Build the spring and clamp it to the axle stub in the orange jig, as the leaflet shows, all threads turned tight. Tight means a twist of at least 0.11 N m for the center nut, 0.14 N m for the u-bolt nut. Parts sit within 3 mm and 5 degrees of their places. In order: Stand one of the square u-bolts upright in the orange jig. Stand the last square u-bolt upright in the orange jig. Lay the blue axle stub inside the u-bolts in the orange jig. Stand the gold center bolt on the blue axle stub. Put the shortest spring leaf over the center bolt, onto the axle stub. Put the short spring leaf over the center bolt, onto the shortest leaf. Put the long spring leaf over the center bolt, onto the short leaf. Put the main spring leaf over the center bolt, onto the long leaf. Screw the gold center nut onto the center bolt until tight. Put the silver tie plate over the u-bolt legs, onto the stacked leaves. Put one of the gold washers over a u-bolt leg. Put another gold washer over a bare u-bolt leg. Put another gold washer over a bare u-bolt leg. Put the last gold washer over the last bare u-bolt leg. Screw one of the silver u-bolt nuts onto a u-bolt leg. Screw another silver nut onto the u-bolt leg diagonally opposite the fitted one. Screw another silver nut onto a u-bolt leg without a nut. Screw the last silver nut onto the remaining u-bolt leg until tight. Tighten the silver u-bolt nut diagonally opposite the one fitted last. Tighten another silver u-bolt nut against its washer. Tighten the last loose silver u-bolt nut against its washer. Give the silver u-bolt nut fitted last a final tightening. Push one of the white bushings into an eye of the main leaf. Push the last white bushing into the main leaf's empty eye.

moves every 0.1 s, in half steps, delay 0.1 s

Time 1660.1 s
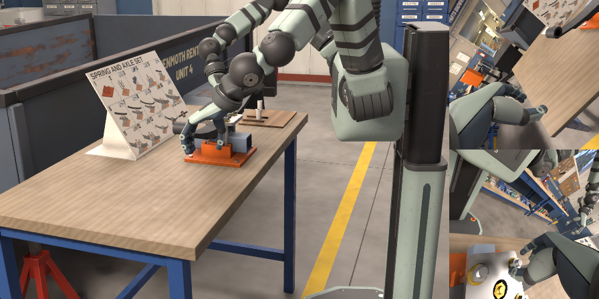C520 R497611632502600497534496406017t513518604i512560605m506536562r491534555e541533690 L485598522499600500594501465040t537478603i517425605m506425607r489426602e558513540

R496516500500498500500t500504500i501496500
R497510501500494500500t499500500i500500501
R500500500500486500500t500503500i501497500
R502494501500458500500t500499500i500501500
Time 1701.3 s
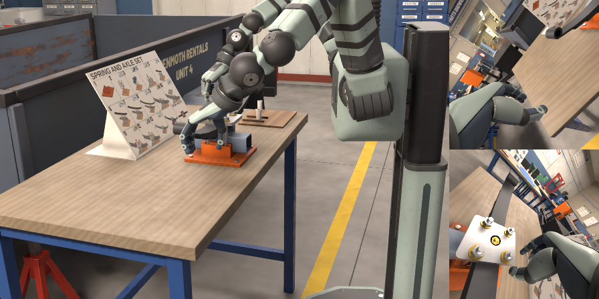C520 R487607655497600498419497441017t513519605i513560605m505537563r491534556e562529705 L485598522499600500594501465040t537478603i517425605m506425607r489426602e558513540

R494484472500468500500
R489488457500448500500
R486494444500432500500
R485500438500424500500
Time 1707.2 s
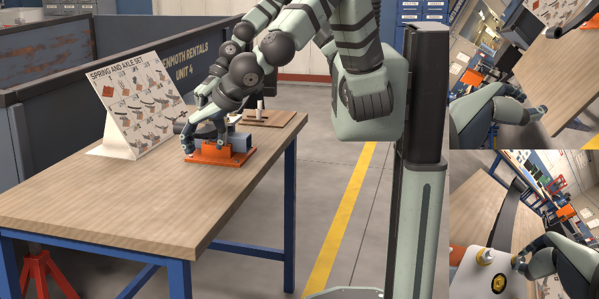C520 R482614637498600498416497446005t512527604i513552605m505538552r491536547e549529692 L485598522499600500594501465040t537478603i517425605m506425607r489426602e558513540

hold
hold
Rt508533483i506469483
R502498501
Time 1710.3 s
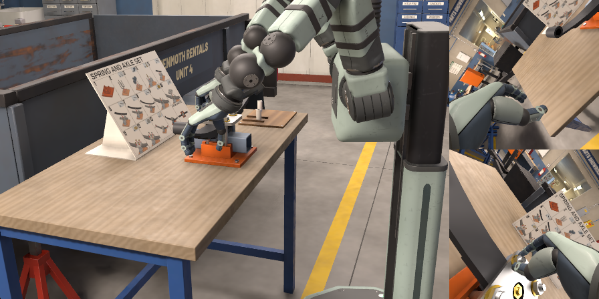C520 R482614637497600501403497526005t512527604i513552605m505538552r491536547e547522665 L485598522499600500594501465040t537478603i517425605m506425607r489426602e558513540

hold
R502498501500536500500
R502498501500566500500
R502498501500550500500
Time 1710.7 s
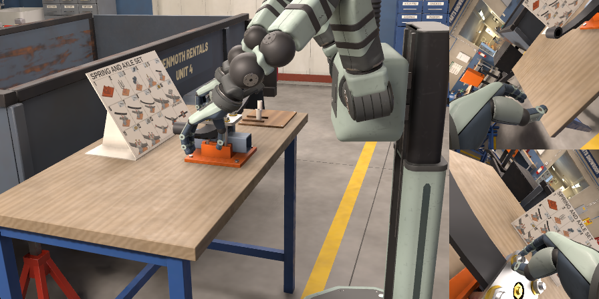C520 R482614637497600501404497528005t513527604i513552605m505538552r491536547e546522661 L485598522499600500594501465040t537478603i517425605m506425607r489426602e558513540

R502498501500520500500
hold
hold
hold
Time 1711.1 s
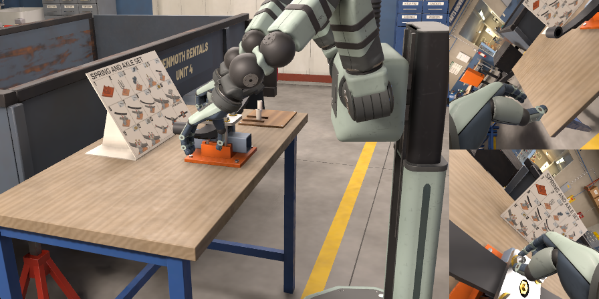C520 R482614637498600502417497555005t510527604i513552605m505538552r491536547e545523654 L485598522499600500594501465040t537478603i517425605m506425607r489426602e558513540

hold
hold
R503498502500522500500
R503498502500542500500t511533483
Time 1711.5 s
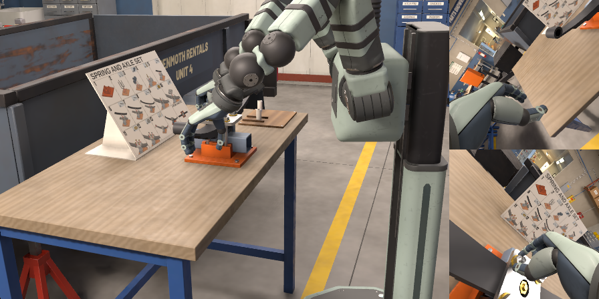C520 R482614637498600502416497555005t510527604i513552605m505538552r491536547e545523654 L485598522499600500594501465040t537478603i517425605m506425607r489426602e558513540

R503498502500534500500
hold
Rt514533483
hold
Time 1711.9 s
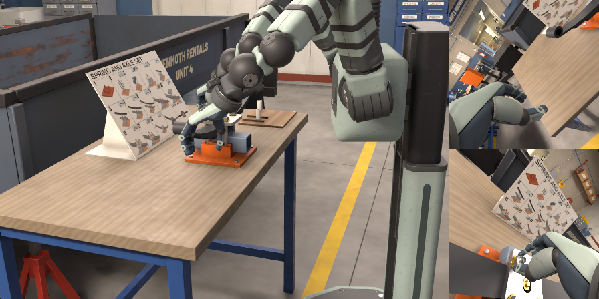C520 R481614637498600503429496570005t508527604i514552605m505538552r491536547e544526649 L485598522499600500594501465040t537478603i517425605m506425607r489426602e558513540

hold
R505498503500504500500
R504498505
Rt514534482
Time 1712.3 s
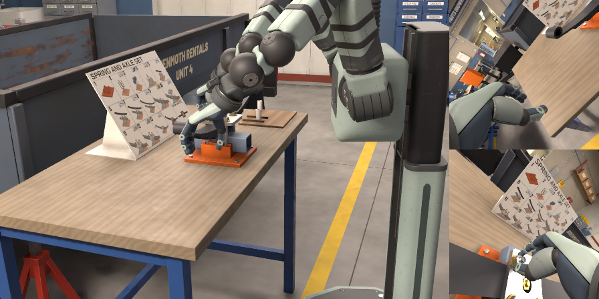C520 R482614637498600503430496571005t510527604i514552605m505538552r491536547e544526649 L485598522499600500594501465040t537478603i517425605m506425607r489426602e558513540

R504498505498502499500
hold
R505498503
hold
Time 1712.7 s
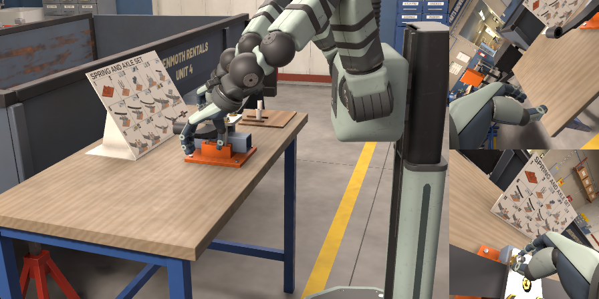C520 R482614637498600502430497572005t511527604i514552605m505538552r491536547e543526649 L485598522499600500594501465040t537478603i517425605m506425607r489426602e558513540

Rt510526489i504476489
Rt503510497i501491497
R503496502500498500500t499500500i501500500
R503494502500494500500t500499500i501500500e497500508
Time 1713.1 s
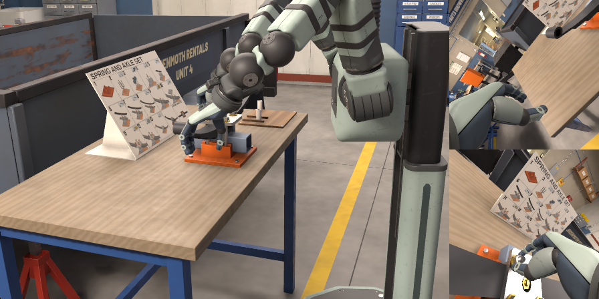C520 R482614638498600502430497572007t512526605i514553605m505538552r491536547e543526649 L485598522499600500594501465040t537478603i517425605m506425607r489426602e558513540

R503492502500484500500i500501500e501496517
R502492501500446500500t500499500e513482554
R502490501500404500500t500497499i499502499e523476601
R505492503500386500500t500492499i499506499m500499503r500499502
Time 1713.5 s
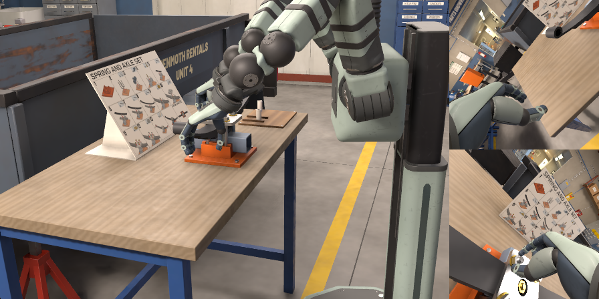C520 R482613637498600502413497549009t511524605i514555606m505538552r491536547e545524655 L485598522499600500594501465040t537478603i517425605m506425607r489426602e558513540

R505498503499384502500t501494500i499507500m500498506r500498505
R502500501499386502500i499504500m500499507r500498506
R502500501500386500500t501499500m500499506r500499505
R502500501500384500500t501501500i500499500m500500504r500500504
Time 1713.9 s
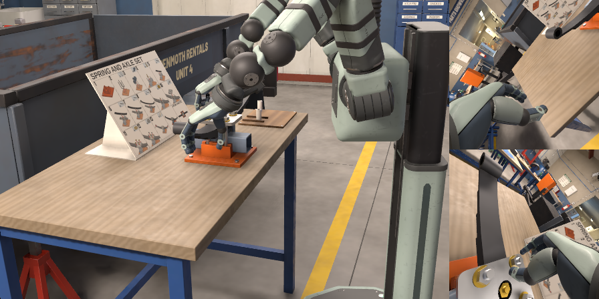C520 R482612637498600499405498468018t512518604i513561605m505536558r491534552e549524683 L485598522499600500594501465040t537478603i517425605m506425607r489426602e558513540

R503500502499380502500m500500502
R503502502499378502500m500500502r500500502
R502506504500382500500m500501501
R502506501500414500500
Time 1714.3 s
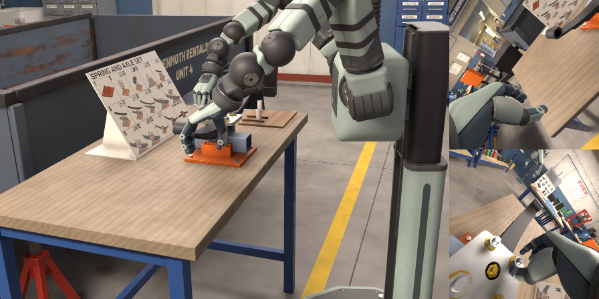C520 R483613637500600497464497407016t513519604i513560605m505536561r491534555e546533696 L485598522499600500594501465040t537478603i517425605m506425607r489426602e558513540

R503504499500456500500
R504500500500484500500m500500501
hold
hold
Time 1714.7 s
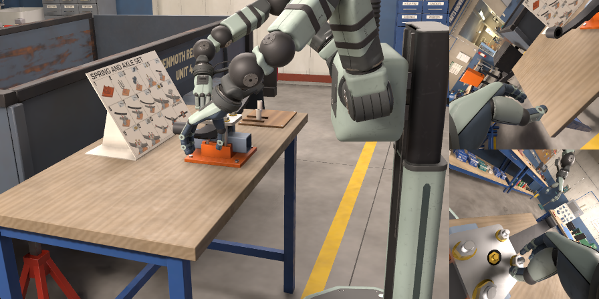C520 R483613637501600496494496400017t513519604i513560605m505537562r491534555e540537693 L485598522499600500594501465040t537478603i517425605m506425607r489426602e558513540

hold
hold
hold
R502500501500496500500
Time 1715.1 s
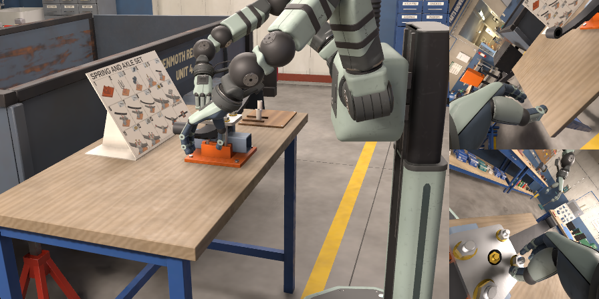C520 R483614637501600496493496400016t513519604i513560605m505536563r491534555e540537693 L485598522499600500594501465040t537478603i517425605m506425607r489426602e558513540

R502502501500492500500t500504500i500496500
hold
Rt500504500i500495500
Rt500504500i500495500
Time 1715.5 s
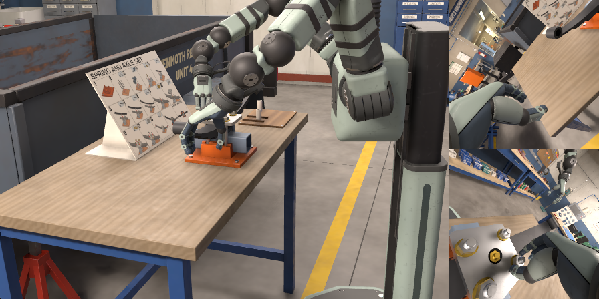C520 R482614637501600496497496400012t513522604i513557605m505536563r491534555e539538693 L485598522499600500594501465040t537478603i517425605m506425607r489426602e558513540

Ri500495500
Rt500503500i500495500
R502500501500502500500t500504499i501495499
R502500501500506500500t501517494i503483493m500500498r500500498
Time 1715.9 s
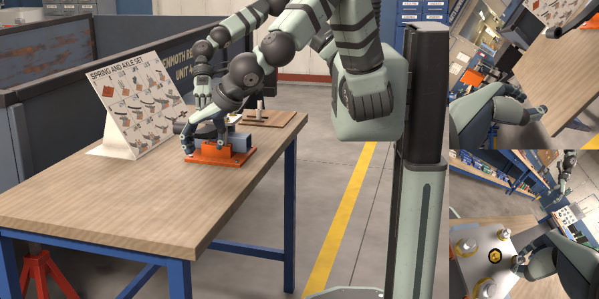C520 R482614637501600496497496400008t513524605i513553606m505537563r491534555e539538693 L485598522499600500594501465040t537478603i517425605m506425607r489426602e558513540

R502500501500516500500t503529487i505472485m500500497
R502498501500542500500t504532484i506469483r500500497e519494522
R503498499499562502500m500500497
R502498501501548503500t506532484m500500497r500500498
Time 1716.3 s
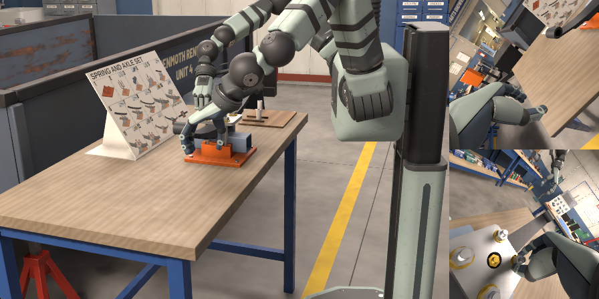C520 R482614637501600496476497403005t510526604i514551605m505537560r491534553e542537695 L485598522499600500594501465040t537478603i517425605m506425607r489426602e558513540

Rr500500498
R499498502t511531485m500500497r500500498
R499498502
R499498502500500500500t512532484m500500497r500501498
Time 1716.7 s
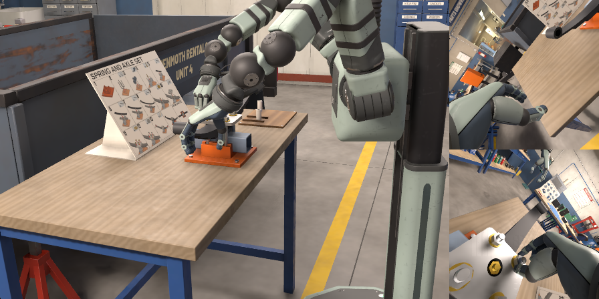C520 R483614637499600497462497408005t507527604i514551605m506537557r491534551e544535697 L485598522499600500594501465040t537478603i517425605m506425607r489426602e558513540

R498498503500502500500
R498498503500504500500
Rt513532484m500501498r500501498
R498498503
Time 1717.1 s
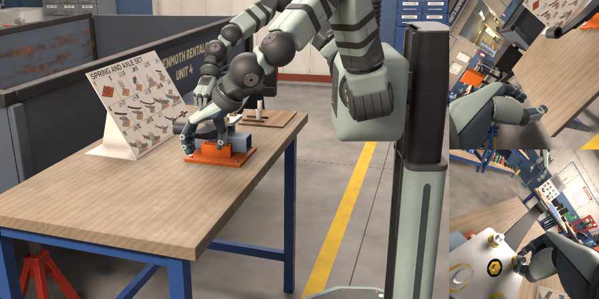C520 R483614637500600497460497408005t508527604i514551605m506537554r491535549e544535697 L485598522499600500594501465040t537478603i517425605m506425607r489426602e558513540

hold
hold
R496498502500504500500t514532483r500501499
R495498504
hold
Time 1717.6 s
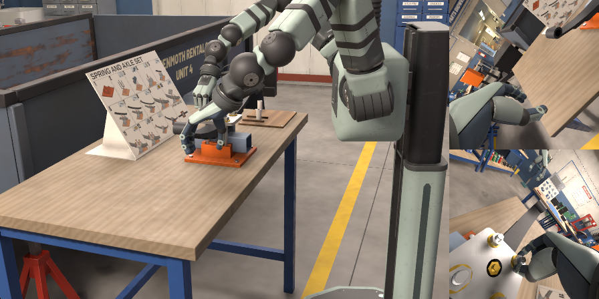C520 R482614637500600497459497409005t509526604i515551605m506538553r491536547e544535697 L485598522499600500594501465040t537478603i517425605m506425607r489426602e558513540

R497498505501502503500
R498498503
hold
Rt514533483i505471484
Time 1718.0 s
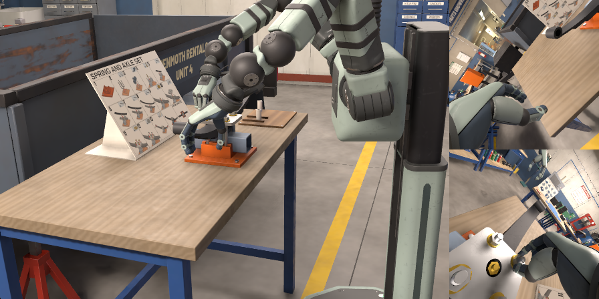C520 R482614637499600497459497409005t509526604i515551605m506538553r491536547e545535697 L485598522499600500594501465040t537478603i517425605m506425607r489426602e558513540

R497498505500502500500
R495498504500504500500
hold
R497498505
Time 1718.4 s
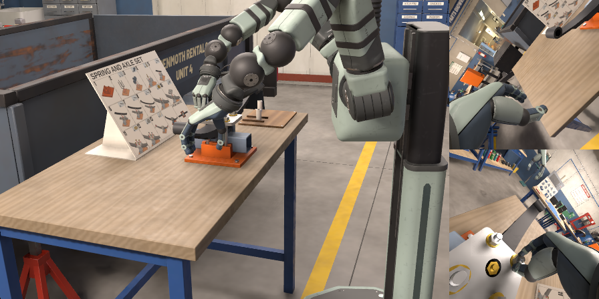C520 R482614637500600497458497409006t511526604i514551605m506538553r491536547e545535697 L485598522499600500594501465040t537478603i517425605m506425607r489426602e558513540

hold
Rt513533482
Rt510526490i503477490
Rt504509498i501492498
